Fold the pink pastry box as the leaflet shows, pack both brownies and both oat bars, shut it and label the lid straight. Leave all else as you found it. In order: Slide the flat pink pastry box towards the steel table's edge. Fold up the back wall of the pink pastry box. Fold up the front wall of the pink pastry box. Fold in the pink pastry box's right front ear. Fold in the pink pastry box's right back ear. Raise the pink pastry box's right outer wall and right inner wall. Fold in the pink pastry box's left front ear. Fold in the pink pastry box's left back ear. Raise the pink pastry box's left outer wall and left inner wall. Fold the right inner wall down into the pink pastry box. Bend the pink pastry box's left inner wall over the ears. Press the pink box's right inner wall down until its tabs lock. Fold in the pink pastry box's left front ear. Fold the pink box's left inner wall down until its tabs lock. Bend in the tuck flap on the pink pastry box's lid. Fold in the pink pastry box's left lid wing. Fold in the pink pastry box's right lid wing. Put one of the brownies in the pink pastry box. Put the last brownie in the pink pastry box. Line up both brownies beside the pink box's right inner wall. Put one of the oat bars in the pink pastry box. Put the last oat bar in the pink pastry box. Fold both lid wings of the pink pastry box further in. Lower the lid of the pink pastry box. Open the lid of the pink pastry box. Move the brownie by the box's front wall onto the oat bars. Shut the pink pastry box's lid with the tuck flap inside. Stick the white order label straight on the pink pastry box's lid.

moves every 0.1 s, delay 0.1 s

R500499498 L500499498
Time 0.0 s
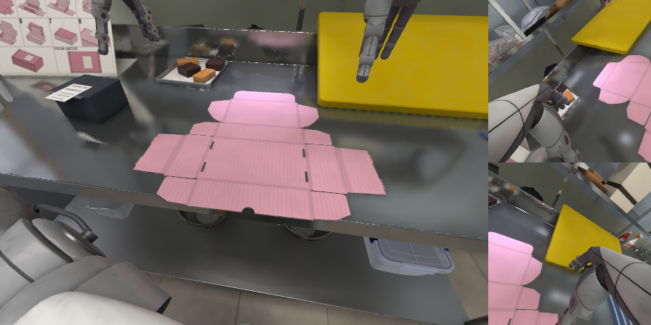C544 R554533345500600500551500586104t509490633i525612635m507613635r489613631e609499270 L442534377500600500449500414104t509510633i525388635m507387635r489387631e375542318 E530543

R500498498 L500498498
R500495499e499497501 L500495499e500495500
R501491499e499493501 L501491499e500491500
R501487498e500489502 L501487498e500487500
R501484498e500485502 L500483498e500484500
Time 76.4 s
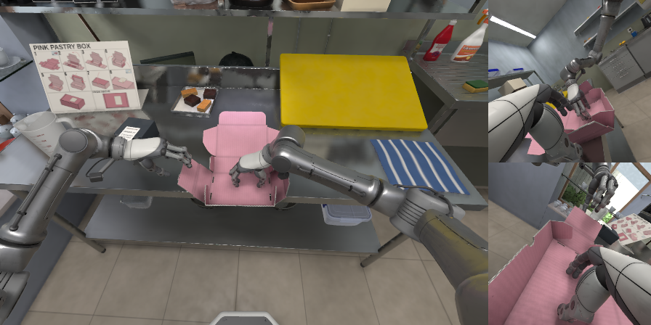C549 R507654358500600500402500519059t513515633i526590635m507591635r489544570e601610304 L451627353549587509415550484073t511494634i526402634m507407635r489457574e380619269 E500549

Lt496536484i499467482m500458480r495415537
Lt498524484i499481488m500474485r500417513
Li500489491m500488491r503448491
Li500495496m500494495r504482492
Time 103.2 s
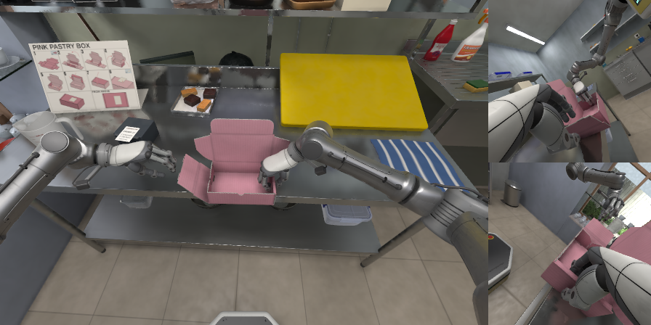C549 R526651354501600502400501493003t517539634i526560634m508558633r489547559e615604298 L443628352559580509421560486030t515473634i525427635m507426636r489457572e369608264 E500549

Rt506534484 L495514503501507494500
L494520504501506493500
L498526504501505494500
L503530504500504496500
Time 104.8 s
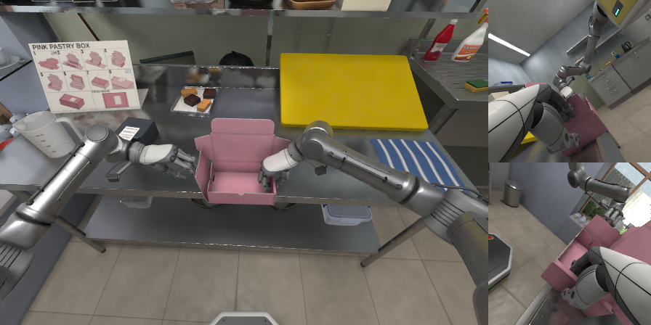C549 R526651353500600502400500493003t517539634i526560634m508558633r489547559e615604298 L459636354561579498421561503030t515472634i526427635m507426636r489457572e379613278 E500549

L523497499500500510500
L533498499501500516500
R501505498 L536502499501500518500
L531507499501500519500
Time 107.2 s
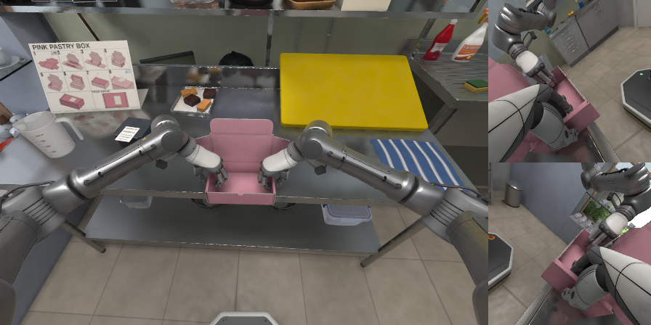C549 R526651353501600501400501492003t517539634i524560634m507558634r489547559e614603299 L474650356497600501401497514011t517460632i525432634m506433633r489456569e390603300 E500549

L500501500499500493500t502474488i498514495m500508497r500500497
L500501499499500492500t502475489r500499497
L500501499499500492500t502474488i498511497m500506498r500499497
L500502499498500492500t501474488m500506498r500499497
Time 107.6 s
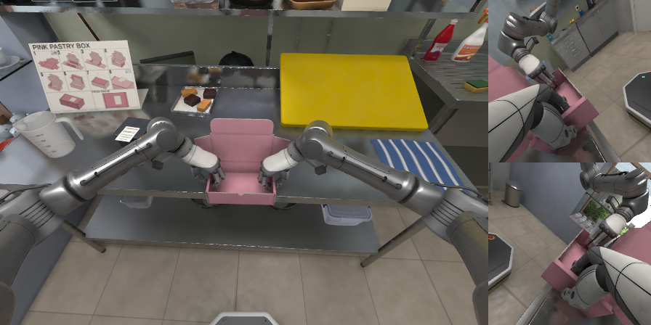C549 R526651353501600501400501492003t517539634i524560634m507558633r489547559e615603299 L474650356505600500401505514004t518457631i525436633m506438631r489455565e389604298 E500549

L501502499498499492500t501475488i498512496m500507497r500499497
L501502499499499492500t501475489i498513495m500508497r500499497
L501503499499500492500t501475489
L501503499498500492500t500475489
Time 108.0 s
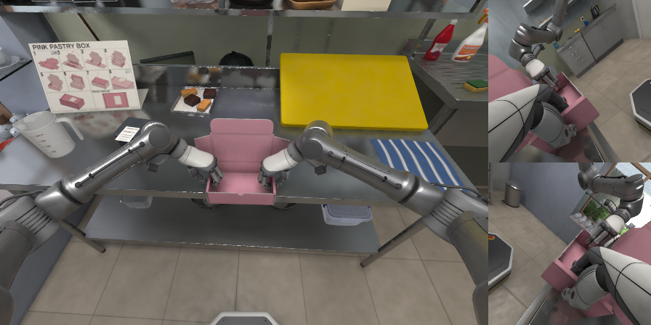C549 R526651354501600501400501492003t517539634i524560634m507558633r489547559e615603299 L473650356515599499402515514003t518456631i525436634m507437632r489453562e387606296 E500549

L501503499498500492500t500476488
L501504499498500493500t500476488
L501504499499500495500t500476488m499509496
Lt500476489
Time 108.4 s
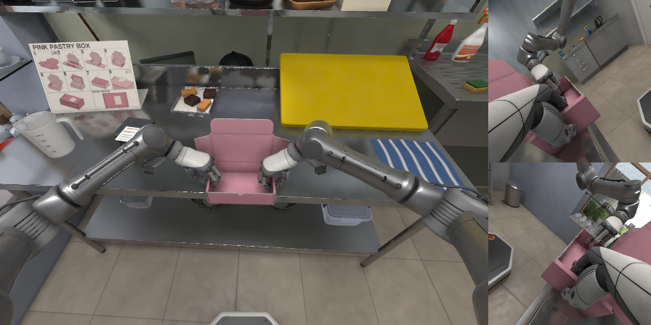C549 R526651354501600501400501492003t517539634i524560634m507558633r489547559e615604299 L473650356526597497404526514004t518456631i525436634m507437633r489453562e387608293 E500549

L503504499499499503500t499476489
L504504499499499508500t499476489
L504504498500499511500t499476489
L504504498501499511500t499476489
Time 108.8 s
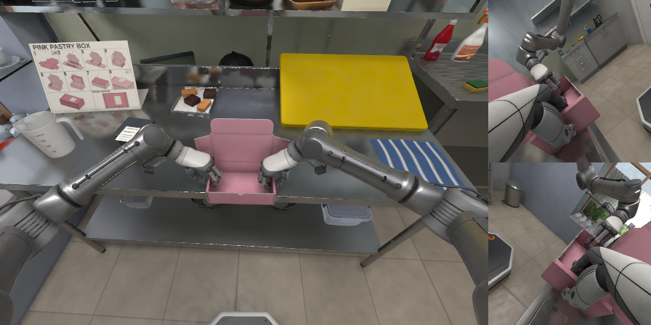C549 R526651354501600501400501492003t517539634i524560634m507558633r489547559e615604299 L473650356521598498403521514003t518456631i525436634m507437633r489453560e387607295 E500549

L504504498500500508500t498477489
L503504499t498477489
Lt498476489
Lt498476489
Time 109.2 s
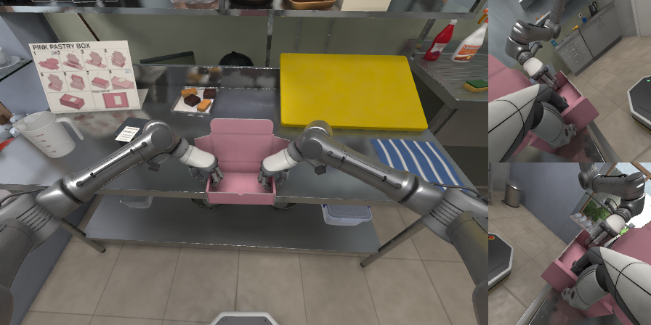C549 R526651354501600501400501492003t517539634i524560634m507558633r489547559e614603299 L473650356510599499402510514003t518456631i525436634m507437632r489453560e388605297 E500549

Rt508532485i499487495m498490495 L502505499t497479491i499511497m499507497
Rt507526489i499491496m499493496 L502510499t496485494i500508498m500505498
Rt507522491i499493497m499496498 L502515498t495489496i500506498m500503499
Rt507519493i499494498m500497499 L502518498500500501500t500489496i499505498m500501499
Rt507517494i500495498m500497499 L502519498499500502500t500491497i499504499m500501500
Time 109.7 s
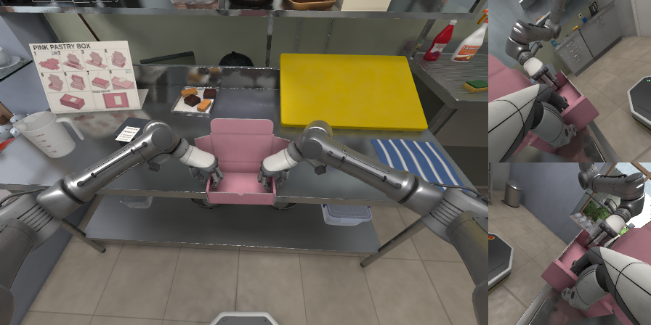C549 R526651354501600501400501492004t517539634i525560634m506558634r489547559e614604299 L473650357511599500402511514004t518457632i526436634m507437632r489453560e388606298 E500549

Rt506516495m500498499 L502521498499500503500t500492498i499503499m500500501
Rt506515495i499495498 L502523498498500503500t500493499m500500501
Rt506514495i499496499 L502525498498499503500t500494499
Rt506514496m500499500 L501525498497499504500t500493498i499502500m500499500
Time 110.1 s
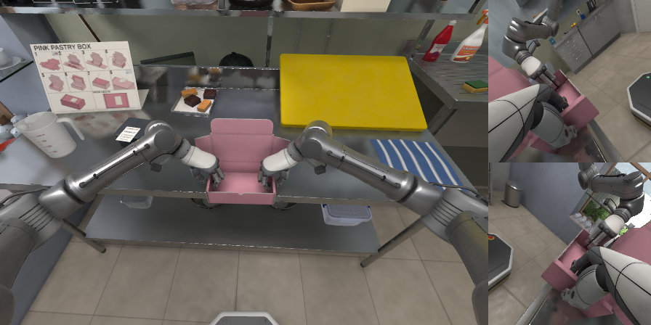C549 R526652355500600501400501493005t517539634i526561634m506559634r489547559e614604300 L474651357508600502401508515006t517458632i525436634m507437633r489453558e388606299 E500549

Rt506513496 L500526498496499504500t500492498
Rt506513496 L500527498496500504500t500493498i500501500
Rt506513496m500498499 L499529497496500504500t500493498
Rt506512496 L499529497495499503500t500492498
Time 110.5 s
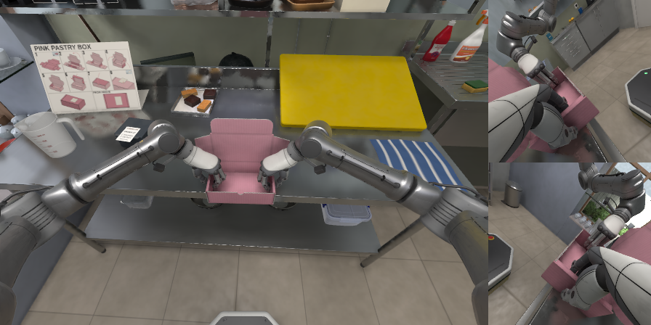C549 R526651355500600501400501493005t517539634i525561635m506559634r489547559e614604301 L474652358502600505401502515008t517460633i525437634m507436633r489454555e389605301 E500549

R500501502500500500500t506512496 L500501502500500500500t500492498
Rt506512496 Lt500492498
Rt506512496 Lt500492498
Rt506512496 Lt500492497i500503499
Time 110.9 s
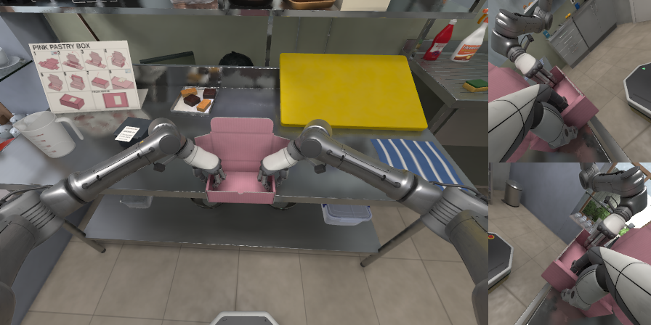C549 R526651354501600502400501492005t517539634i525561635m506559634r489547559e614603299 L474651358501600507401500515008t517460633i525436634m507436633r489453559e389605299 E500549

Rt506512496 Lt500492497
Rt506513496 Lt500491497m500501500
Rt507519493i499493497m500495498 Lt501485495i499506498m500504499
R500500498t507520493i499492497 Lt501484494
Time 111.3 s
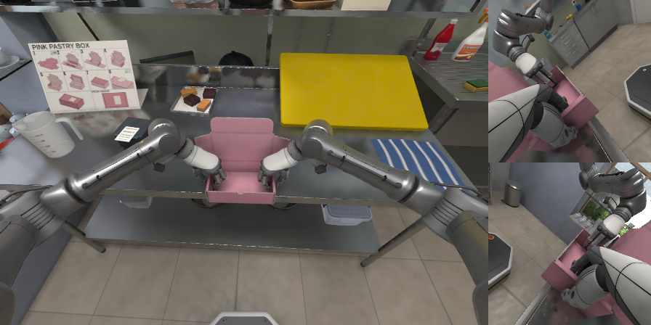C549 R526651354501600502400501493005t517539634i525561635m506559634r489547559e614603299 L474651357501600506401501515007t517460633i525436634m507437633r489453559e389605298 E500549

Rt507521493i498491497m500494498 L501501498t501484494m500503499
R499499498t507520492 L501500498t501483494i499506498
Rt507520492m499494497 Lt501483494
R499498499t507520492 L501499498t501483494
R494498503t507520492 L495499501t501483494
